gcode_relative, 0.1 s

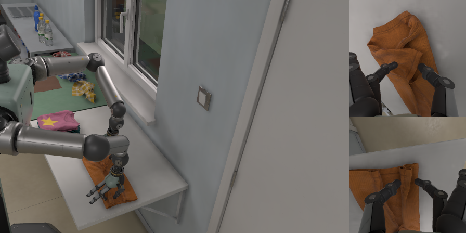R 479 -82 797, -16 -6 -98, -92 -35 18, 29, tips 0 -24 145, 23 102 129, 0 23 147, -23 103 129. L 446 203 812, -24 3 -97, 96 -12 -24, 44, tips 0 32 145, 23 -103 129, 0 -30 146, -23 -103 129. Base. Camera 467 -1229 2049, 19 81 -55, 98 -14 12

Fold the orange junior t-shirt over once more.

T1 G91 G1 X0.0 Y0.0 Z0.0 A0.0 B-0.6 C0.0 S29.6
T2 G91 G1 X-0.6 Y-0.3 Z0.5 A0.1 B-0.4 C0.5 S44.5
